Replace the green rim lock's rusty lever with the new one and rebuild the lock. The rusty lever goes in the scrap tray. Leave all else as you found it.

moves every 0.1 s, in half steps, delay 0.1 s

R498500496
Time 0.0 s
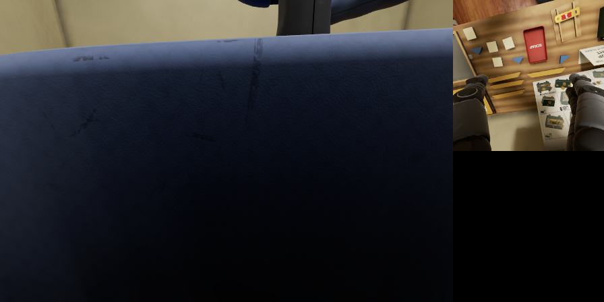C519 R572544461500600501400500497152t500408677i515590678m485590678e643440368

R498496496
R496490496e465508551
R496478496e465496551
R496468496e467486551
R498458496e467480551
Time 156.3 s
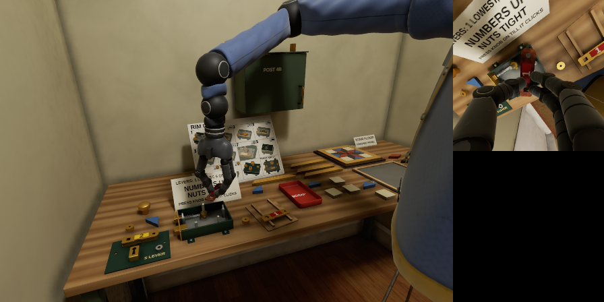C519 R489583409494600502594506468006t500484676i515513678m485512678e564452476

R604492539500476498500t500529484i500478489m500476488
R606498539500476498500e608500540
R606500539500476498500t500530483i500477488m500475487e612498536
R606498539500476498500e617498531
R606498539500476498500t500532482i500476488m500474487e629504530
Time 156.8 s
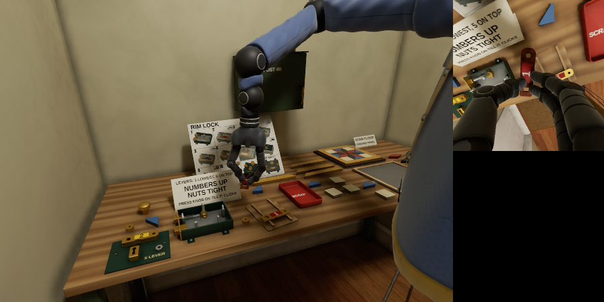C519 R515581419494600500599506488006t500484676i515513678m485512678e591450486

R604496539500478500500e633508522
R606498539502478498500t500533481i500475487m500473486e636508520
R606498539502476498500e638510512
R604498539500476498500t500534479i500474486m500472485e643514503
R602508537500478498500e642522497
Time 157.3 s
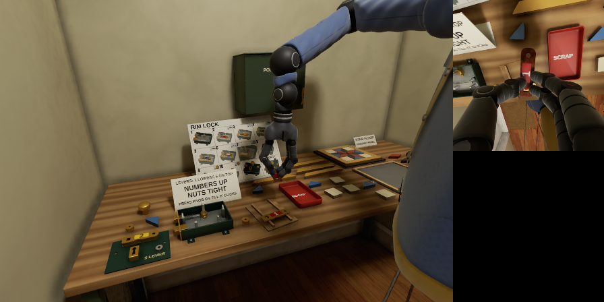C519 R544581430494600499599506510006t500484676i515513678m485512678e625451492

R602524535502478498500t500535478i500473485m500471484e640532493
R583548529502482498500e610546492
R558574521500488498500t500536478i500472485m500470484e568556494
R531578511500494498500t500537477m500469483e534558499
R512564503502496500500e520558500
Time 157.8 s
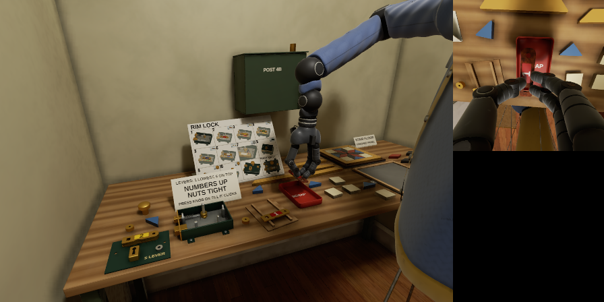C519 R566591439494600498596506527006t500484676i515513678m485512678e654460491

R504538500t500538476i500471484m500469482e516546501
R502514496e512526499
hold
hold
hold
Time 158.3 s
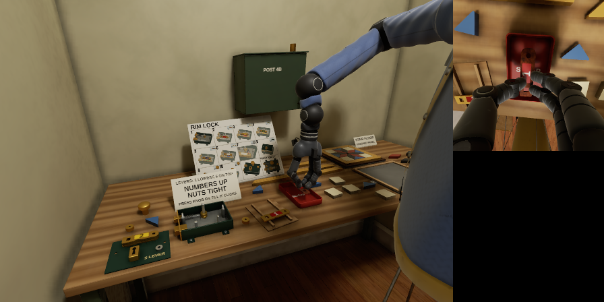C519 R568601440494600498596506528006t500484676i515513678m485512678e656469491

hold
R500512498
R500526496
R502532496
R500530496
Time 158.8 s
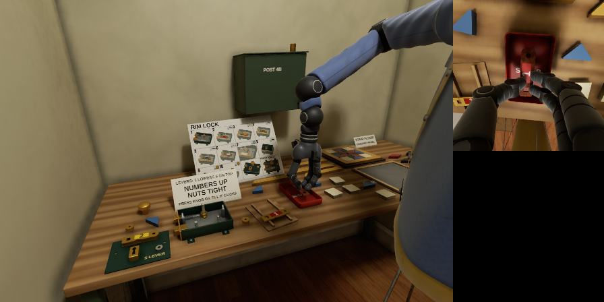C519 R568604440495600498596506528006t500484676i515513678m485512678e655471491

R500526496
R500520496e510524499
R502510498
R502502498
hold
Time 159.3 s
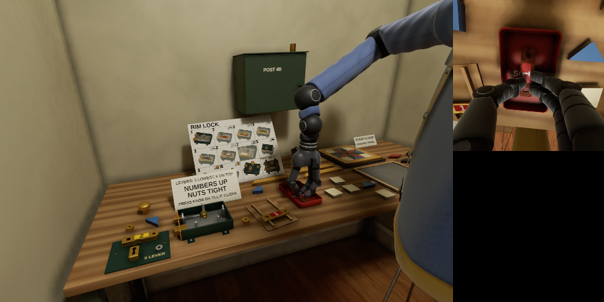C519 R568610439495600498596506528006t500484676i515513678m485512678e655476491

hold
R500502498500500500500t500538476m500469483
Rt500529483i500479489m500478488
Rt500511495i500495497m500494497
Rt500497500i500506500m500506500
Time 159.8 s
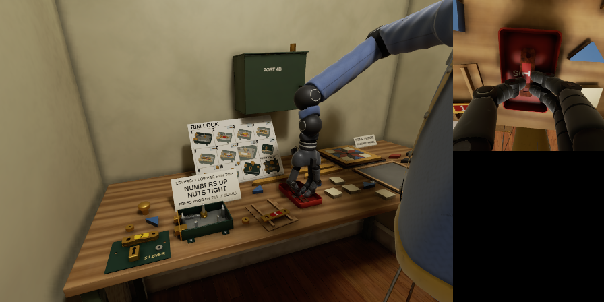C519 R568610439495600498596506528006t500484676i515513677m485512678e655476491

Rt500495501i500508501m500508501
Rt500494501i500508501m500509501
Rt500495501i500507502m500508502
Rt500498500i500506501m500507501
hold
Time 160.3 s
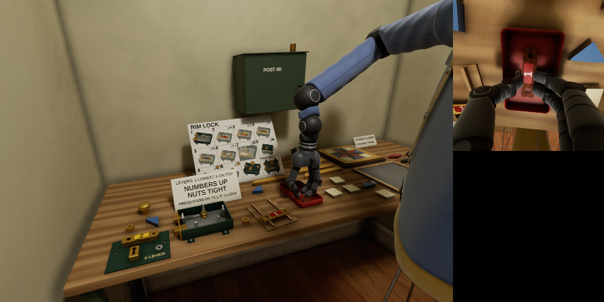C519 R567610439495600498596506528018t500478677i515519677m485519677e654476491

Rt500501500i500504501m500505501
hold
hold
R502484496t500501500i500501501m500502501
R502468496t500506498i500497499m500497499
R495442492500492500500t500507497i500495498m500494498
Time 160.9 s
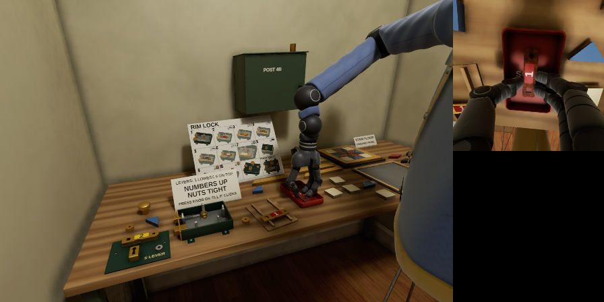C519 R568610439495600498596506528020t500479677i515522678m485522678e655475491

R487428485500480500500t500506498i500494498m500494498
R463436465502450500500t500496502i500500501m500500501e451466509
R443458447504418498500t500494502e399470513
R432480436502402496500e375476513
R432494436500400496500
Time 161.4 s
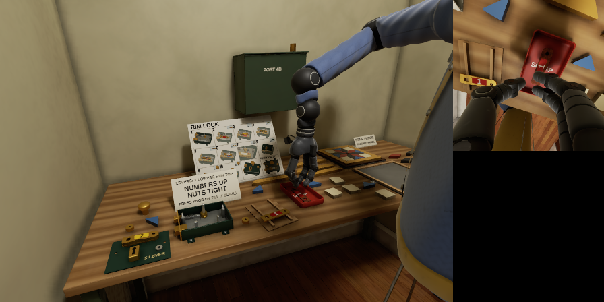C519 R561596433495600498580505559015t500482676i515518678m485519678e644467493

R432494436500398498500
R436498434500398498500e377498495
R434496436498400500500e380494487
R436496438496404500500e396496485
R447498449496422500500e421498487
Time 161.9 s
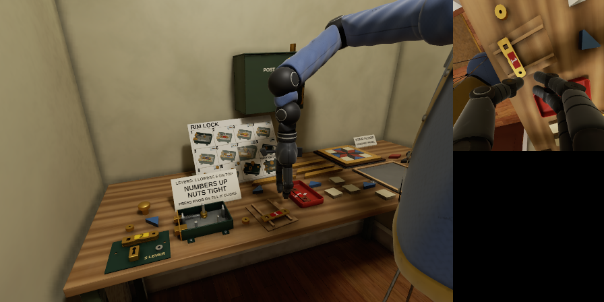C519 R544595417501600496502504600017t500479676i515519678m485519678e610465492

R465498463498444500500
R482498482498472500500
R495498492
hold
R500496498500500502500
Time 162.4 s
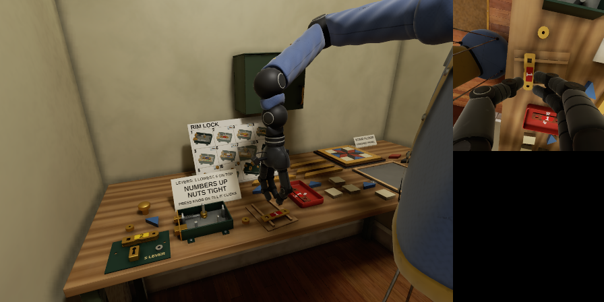C519 R536595409503600494460507591017t500479676i515519678m485519678e595464489

hold
R500498496
R500502496
R500516498
R500532500
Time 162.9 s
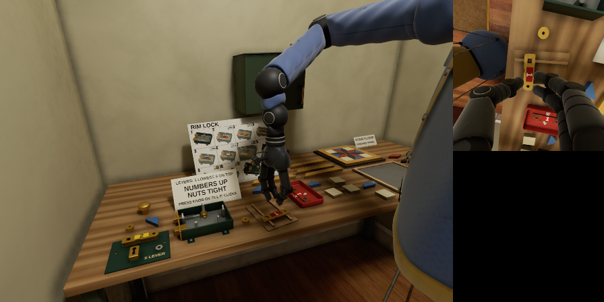C519 R536595409502600494459506591017t500479676i515519678m485519678e595465489

R502548498
R502552498
R502544498502500500500
R502528496
R500512496
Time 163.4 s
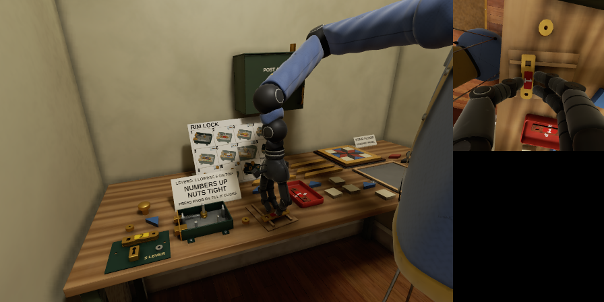C519 R536607409503600494460506591017t500479676i515519678m485519678e594474489

R500502498500500500500
hold
hold
R500498498
R500496498t500500501e500494502
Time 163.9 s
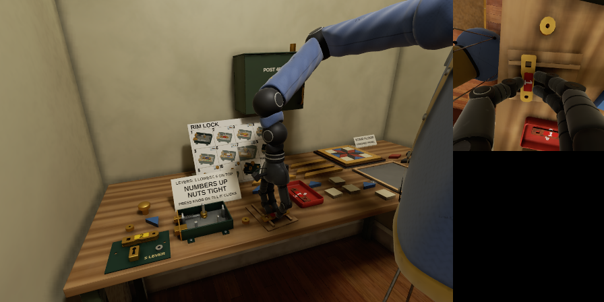C519 R536608409503600494459506591017t500479676i515519678m485519678e594475489

hold
hold
hold
R500498498t500505500i500496500m500496500
Rt500506500i500495500m500495500
Rt500506499i500498500m500495500
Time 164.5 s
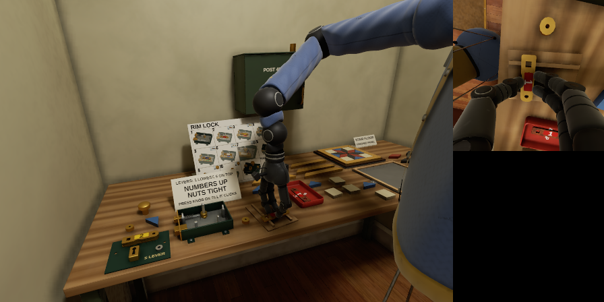C519 R536608409503600494459506591015t500481677i515518678m485518678e593474489

Rt500507500i500501500m500501500
Rt500506500
Rt500505500
Rt500506497i500494498m500494498
Rt500506497m500493498
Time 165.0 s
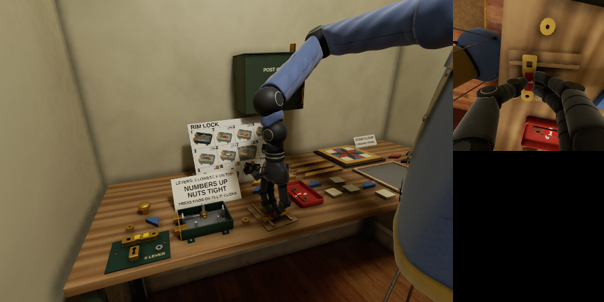C519 R536608409503600494459507591008t500488677i515519679m485519678e593474489

Rt500506497i500493498m500493498
Rt500507496m500494498
Rt500508496i500494498
Rt500509496m500493498
hold
R502500496t500511496i500493498m500492498
R502490496t500512495i500492497m500492497
R500478498
R498456498t500513494i500490496m500490496
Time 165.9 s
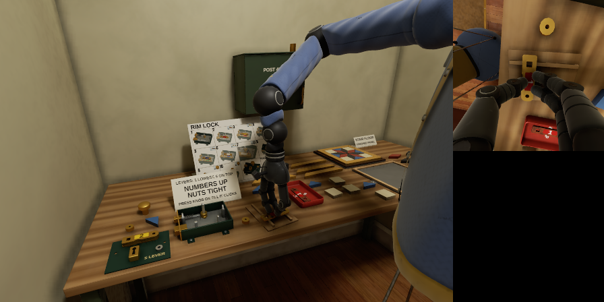C519 R536607409503600494459506591006t500488677i515516678m485516678e593473489

R492436497
R475418492500502500500t500514493i500489496m500489496
R453412490e479438490
R422426485500504500500t500516492i500488495m500488495e450444480
R400452485500508498500e429464474
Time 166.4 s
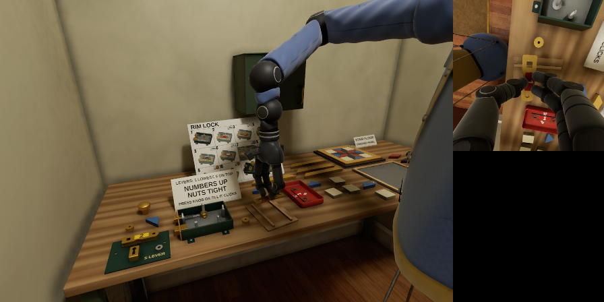C519 R529589408502600494461506592006t500488676i515516678m485516678e592461488

R386474482500508498500t500517492i500487495m500486495e417486469
R382490483500508500500e415500466
R380496483500508502500t500518491i500485494m500485494e419506467
R384500482500508502500e418508461
R388510482500508502500t500520490i500484493m500484493
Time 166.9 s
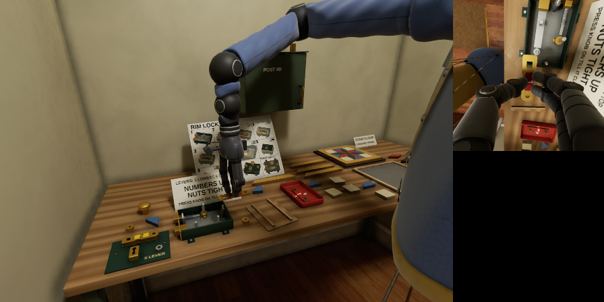C519 R499584404503600494468507594006t500488676i515516678m485516678e570457479

R394524482502508502500
R423546489502506502500t500521489i500483493m500483493
R457570492
R486568497t500523488i500482492m500482492
R498546500
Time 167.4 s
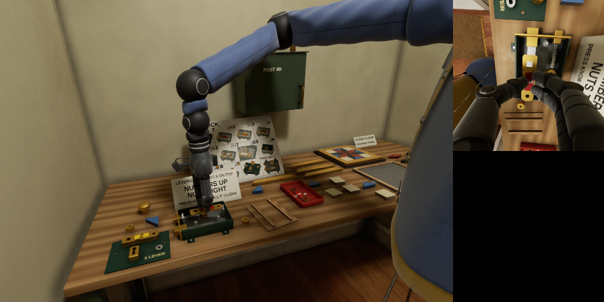C519 R478596401503600494472507596006t500488676i515516678m485516678e552464470

R502522500t500524487i500481492m500480491
hold
R502498496t500525486i500480491m500479491
hold
Rt500527485i500479490m500478490
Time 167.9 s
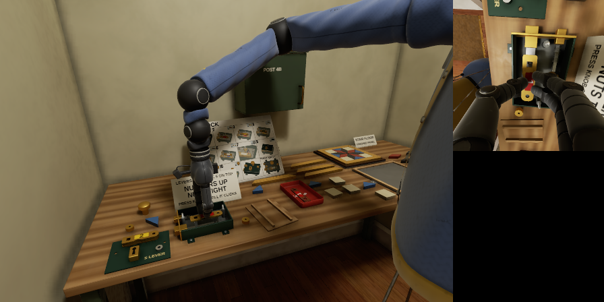C519 R478601401502600494472506596006t500488676i515516678m485516678e551469470

hold
Rt500528484i500478490m500477490
hold
Rt500529483i500476489m500476489
hold
Rt500530482i500475488m500475488
R500498498
R498500496t500532481i500474488m500474488
hold
Rt500533480i500473487m500473487
R500502498
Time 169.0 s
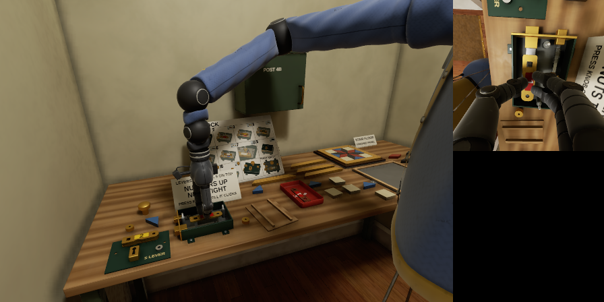C519 R478601401502600494472506596006t500488676i515516678m485516678e550469470

R500508498t500534478i500472486m500472486
R500510498
Rt500535477i500471485m500471485
hold
Rt500536476i500470484m500470484
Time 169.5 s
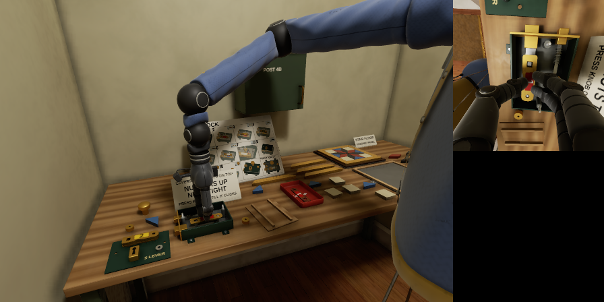C519 R478603401502600494472506596006t500488676i515516678m485516678e550471470

hold
R500502498t500537475i500469484m500469484
R500514498
R500522496t500538474i500468483m500468483
R500526496
R500520498
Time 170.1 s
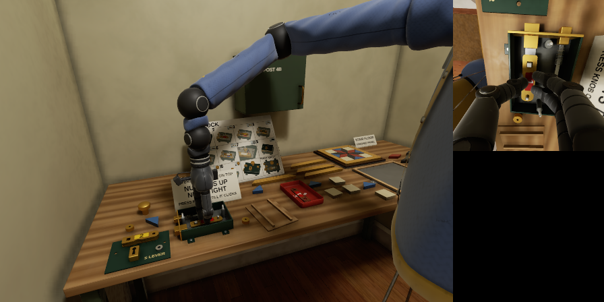C519 R478607401502600494472506596006t500488676i515516678m485516678e550473469

R502510498
hold
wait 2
Rt500536477i500470485m500470485
Rt500521487i500481491m500481491
Rt500501498i500496498m500496498
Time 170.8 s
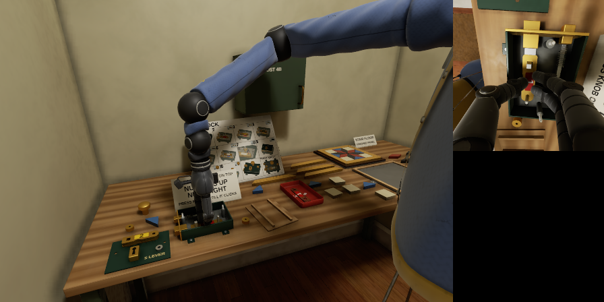C519 R478609401502600494472506596006t500488676i515516678m485516678e549475469

Rt500492501i500502500m500502500
Rt500491501i500503500m500503500
Rt500492501m500504500
Rm500502500
hold
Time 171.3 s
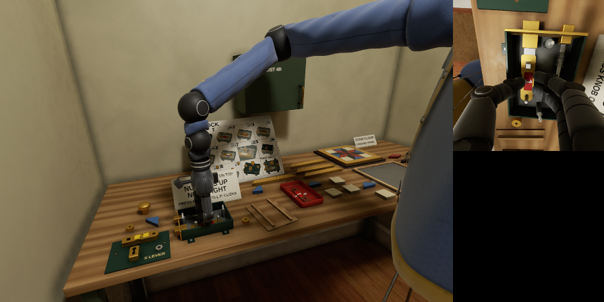C519 R478609402502600494472506596014t500482676i515518678m485518678e550475469

R499496494t500495501
R501482494
R501466494
R500446496t500496501
R494432497t500500501e504456502
R469426491t500502500e487450489
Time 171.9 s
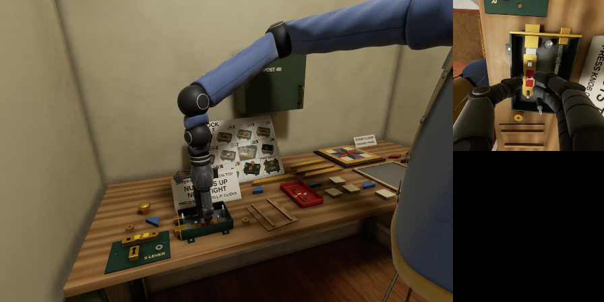C519 R478603401502600494472506596019t500477677i515519678m485519678e550471470

R438432482t500503500
R405470472
R385510468
R377534467
R377536469
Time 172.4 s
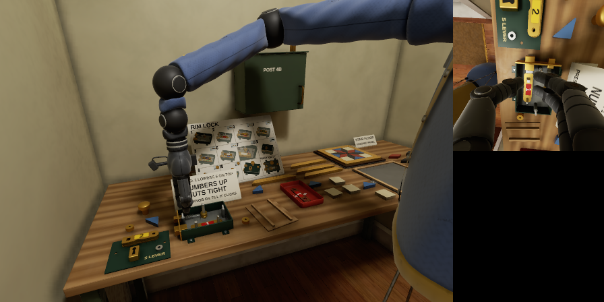C519 R460592396502600494472506596016t500480677i515519678m485519678e538464460

R385532470
R397528471
R422522477
R446516485
R473508492
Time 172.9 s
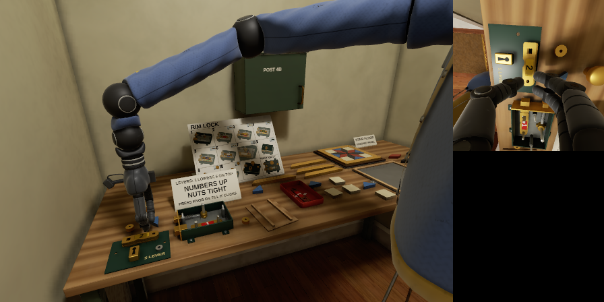C519 R432601389503600494472507596016t500480677i515519678m485519678e519472440

hold
R500498500500502502500
hold
R502500498
R500514496
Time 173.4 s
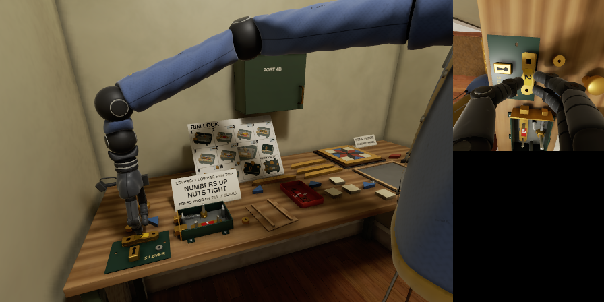C519 R428602389502600494473506596016t500480677i515519678m485519678e517473438

R497528494
R497532494
R500526496
R502514498
hold
